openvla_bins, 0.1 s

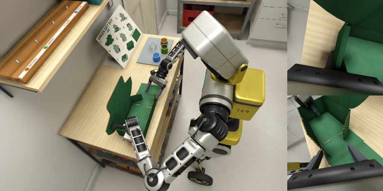R 52 -11 1219, -44 87 22, -74 -49 46, 81. L -80 239 1096, -11 50 86, 31 -81 51, 9. Base. Camera 1892, -13 -56 -82

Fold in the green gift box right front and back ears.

119 132 127 126 123 121 152 128 128 128 128 128 128 0 128 128 128
